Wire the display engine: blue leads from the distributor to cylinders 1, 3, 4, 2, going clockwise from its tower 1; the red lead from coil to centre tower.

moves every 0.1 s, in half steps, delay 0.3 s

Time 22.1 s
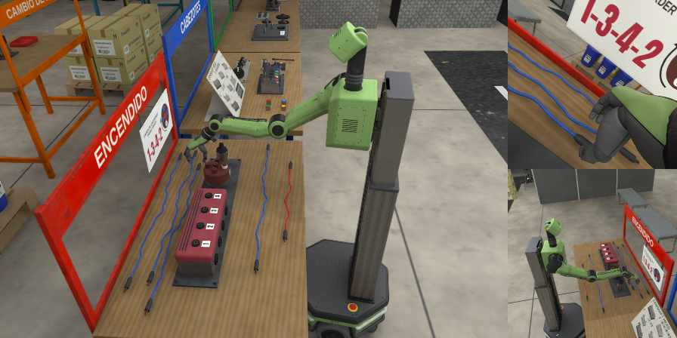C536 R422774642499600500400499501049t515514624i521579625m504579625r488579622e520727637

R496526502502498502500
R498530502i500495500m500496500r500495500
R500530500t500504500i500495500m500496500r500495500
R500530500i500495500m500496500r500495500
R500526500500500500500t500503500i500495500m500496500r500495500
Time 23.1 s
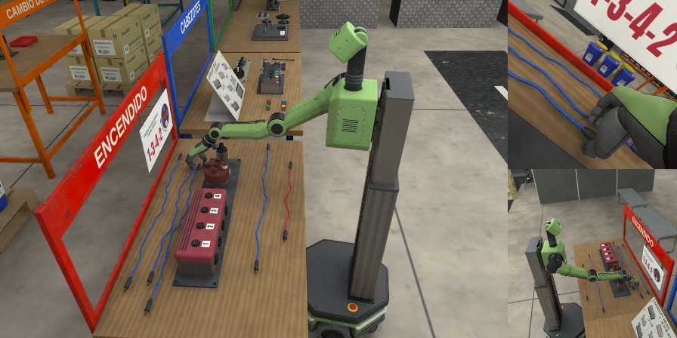C536 R422785642498600501400498500030t515523624i521567625m504570625r488567622e519725637

Rt500504500i500495500m500496500r500494500
Rt500504500i500495500m500496500r500494500
Rt500505500i500495500m500496500r500494500
Rt500505500i500494500m500496500r500494500
Rt500506500i500494500m500496501r500495500
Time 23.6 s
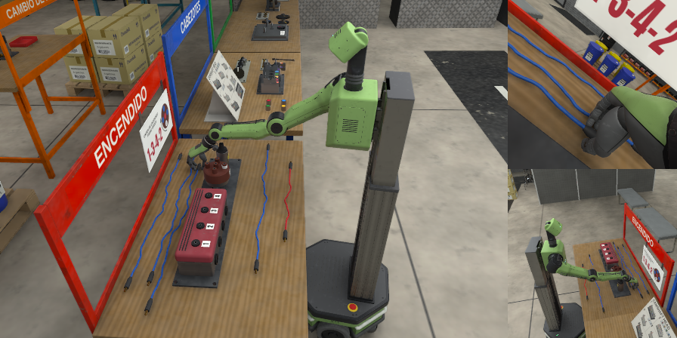C536 R422785642498600501400498500019t515527624i521559626m504563625r488558622e519724638

Rt500501500i500500499m500496501
Rm500495500r500499499
Rm500494499
Rm500494500
Rt500510498i500496499m500499499r500499500
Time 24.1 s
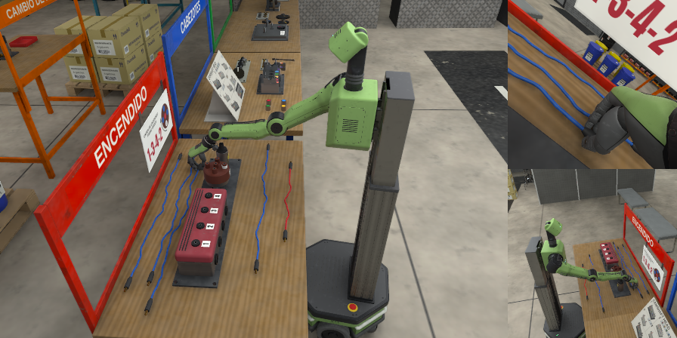C536 R422785642498600501400498500014t515528625i521556626m504557626r487552622e519724638

Rt501523493i499489496m500496497r500498499
Rt503534487i499484494m501493495r501496498
Rt503534486i499483493m501490495r501495498
R498500500i499481492r501496498
R498492498m500489495
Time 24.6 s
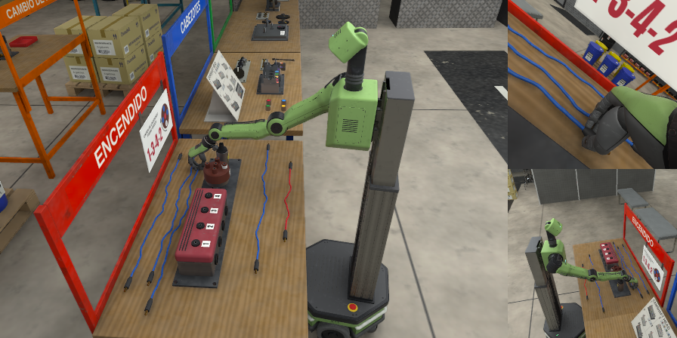C536 R422785642498600501400498500010t516530625i521556625m504555625r487552621e519724638

R500478498t503534485
R500456498t503536485i491484493m500489495
R500440500498502500500
R496434496492508505500i493482492r500497499
R491438493487516511500i501478491m501488495
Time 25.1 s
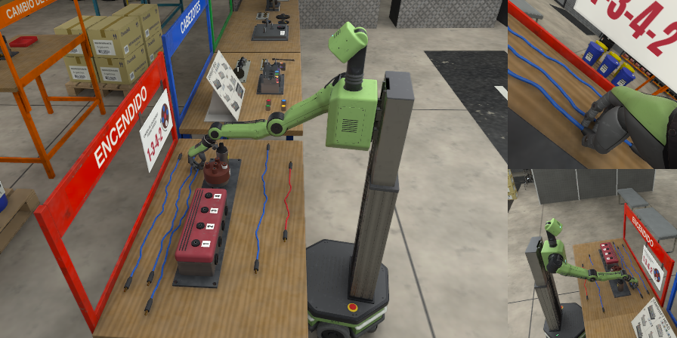C536 R422782642498600501400498500009t516530625i529553625m504554625r488552621e520726637

R491446493481522516500
R491456495479524516500t501531486i500478491
R492460497480524518500t501525490i502482493m501490495
R490462499480522518500t501526490i500481493
R492462501480522518500m501489495
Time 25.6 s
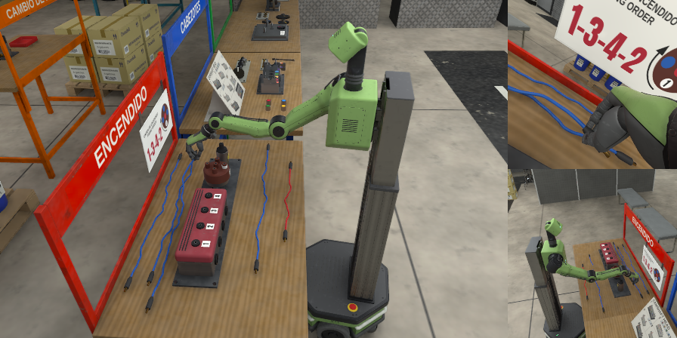C536 R420765641487599489402489516008t517533625i520558626m503555627r488549620e522730636

R494458505480522520500
R497458508480522520500
R495456511480520522500
R497454512480520522500
R499450514480518522500
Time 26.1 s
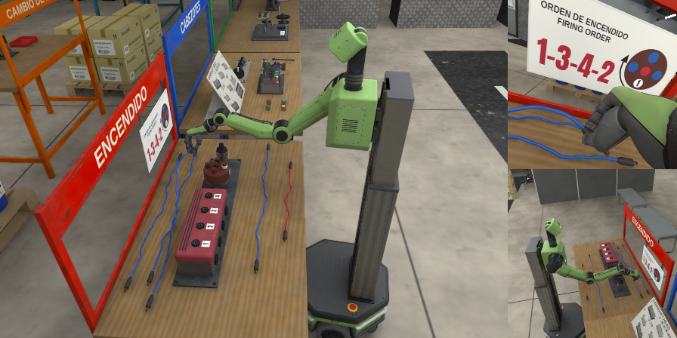C536 R417754641466591476411477539008t517532625i520557627m503554627r488549620e526735635

R502448518480518524500
R502448518482516524500
R501468512487510513500
R500488504
hold
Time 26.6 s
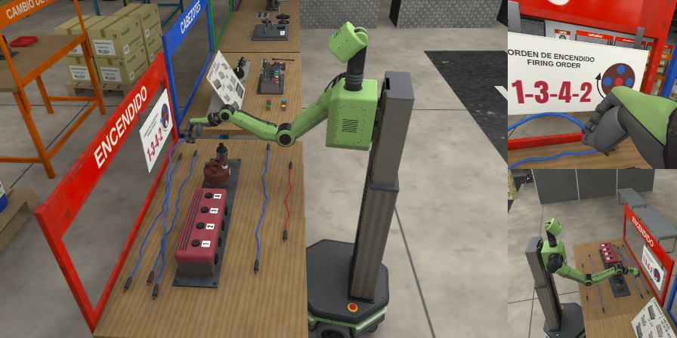C536 R416740645443576468425468558008t517532625i520557627m503554627r488549620e530739635

hold
hold
R500500500500500502500
B497500503
B487500511
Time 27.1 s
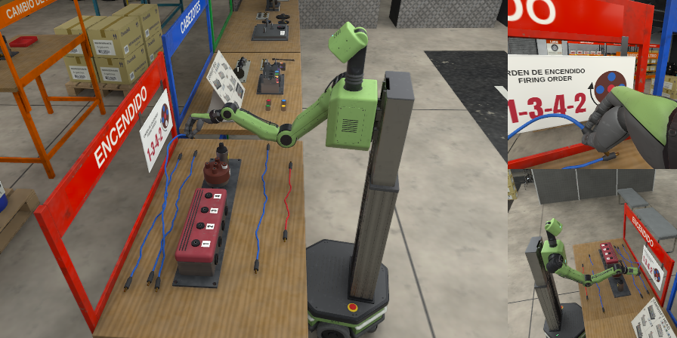C536 R416738645442574467426468560008t517532625i520557627m503554627r488549620e530739636

B472499522
R506494495 B458499532
B448498538
R506494497 B442498544
B440498546
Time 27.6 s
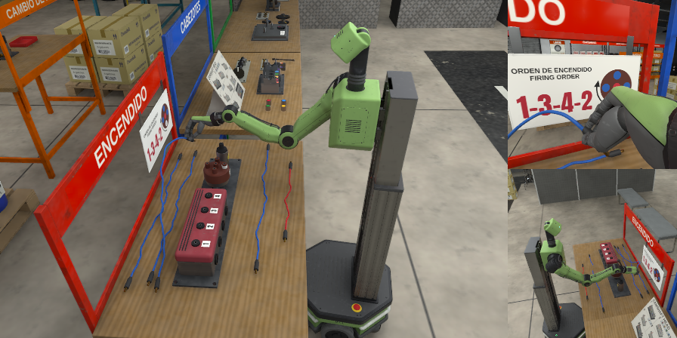C536 R420739634443574464423468556008t517532625i520557627m503554627r488548620e537739629

B442498545
B448498543
B457499535
R496504500 B469499525
B483500514
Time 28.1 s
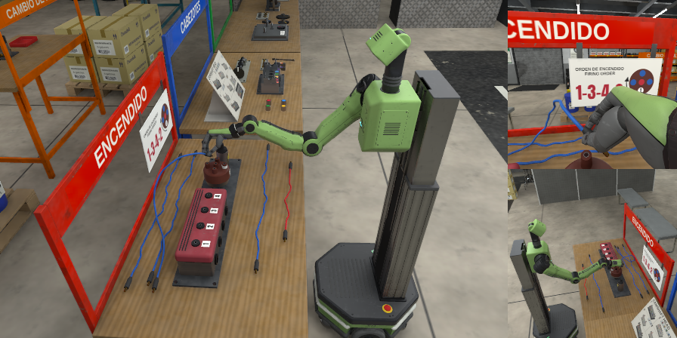C536 R449738596450574455415468541008t517532625i520557627m503554627r488548620e562739613

R496504502
hold
hold
hold
hold
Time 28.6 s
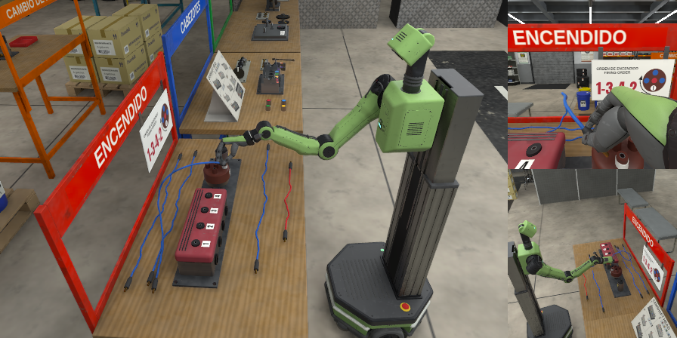C536 R457738588452574452413468537008t517532625i520557627m503554627r488548620e569739610

R500498498
hold
hold
hold
hold
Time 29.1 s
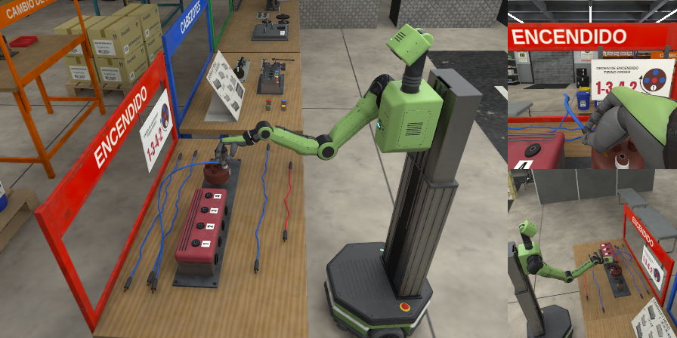C536 R457738587452574452413468537008t517532625i520557627m503554627r488548620e569739610

hold
hold
R498500502489506509500
R498500504478510518500
R501500506472512523500
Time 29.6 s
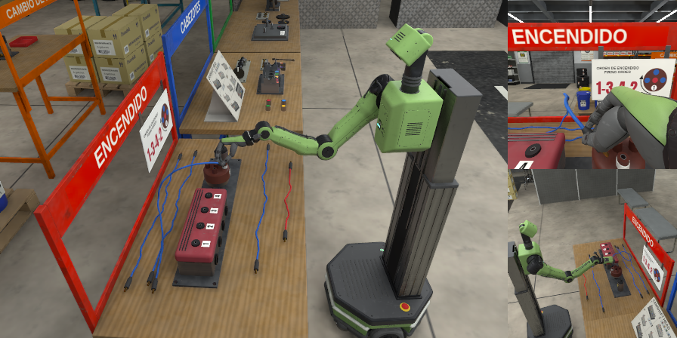C536 R456738587452573452413467538008t517532625i520557627m503554627r488548620e569739610

R501498508472512525500
R501500508472510523500
R501500508470508523500
R501496512470508523500
R500490518468508521500t500527490
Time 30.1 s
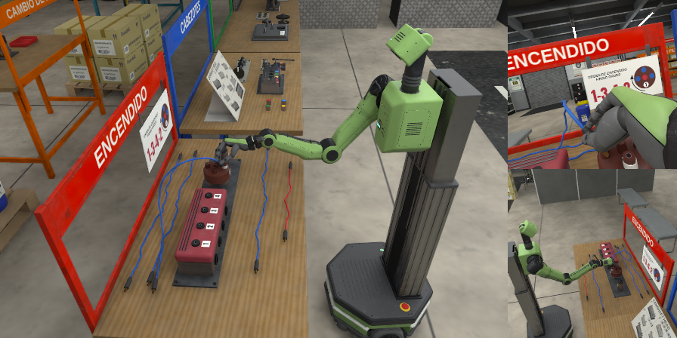C536 R456737589435550443424463554008t517532625i520557627m503554627r488548620e576745610

R498484524468506521500
R497484528468504521500
R490490525470502521500
R484500518472500519500
R478518502479498514500
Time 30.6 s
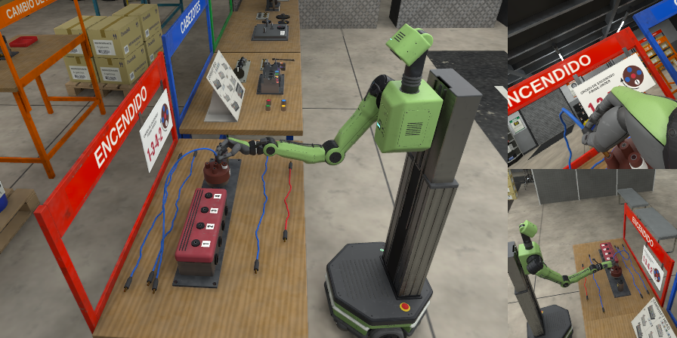C536 R455733594424518437435467569008t517532625i520557627m503554627r488548620e579748613

R479534492489498507500
R487526491
R496510496
hold
hold
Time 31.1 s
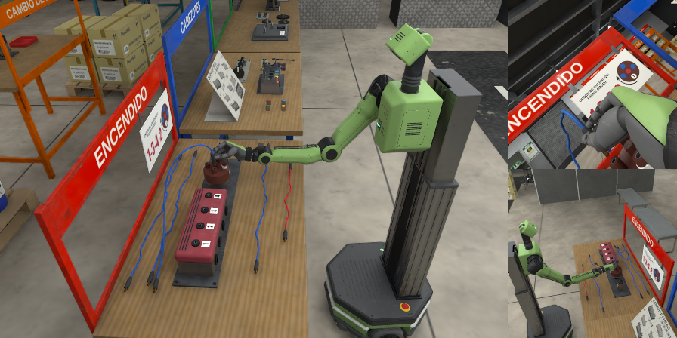C536 R450737594424500435438471573008t517532625i520557627m503554627r488548620e574745614

hold
hold
hold
hold
hold
R502504500499500506500
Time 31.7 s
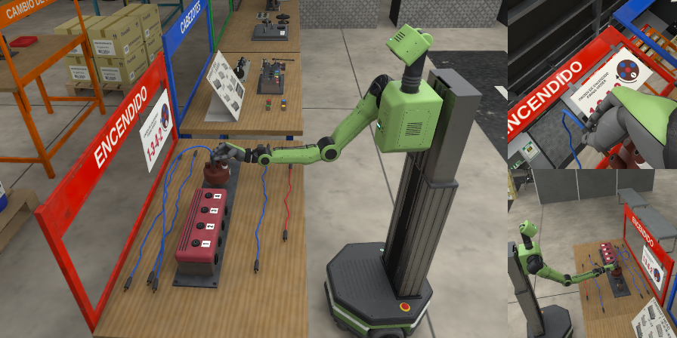C536 R450737594424500435438471573008t517532625i520557627m503554627r488548620e574745614

R502510502497500512500
R502512502497500510500
R502510502
R502508502500500502500
R504506504
R500502504
